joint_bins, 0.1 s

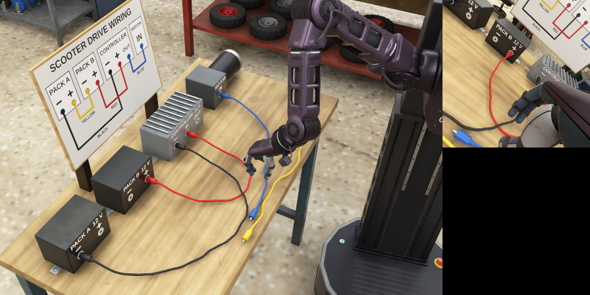R joints -24 135 -21 122 -101 56 -30, 324 -465 136, 4 1 -100, -23 -97 -2, 26, tips 13 20 105, 20 58 106, 5 59 105, -8 34 55, -18 33 50. Torso joints 660. Base. Camera 1221 -302 1072, -70 -21 -68, -28 96 0

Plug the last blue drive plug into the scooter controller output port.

129 127 129 128 125 130 129 82 128 128 128 128 128 128 128 128 128 128 128 128 128 128 128 128 128 128 128
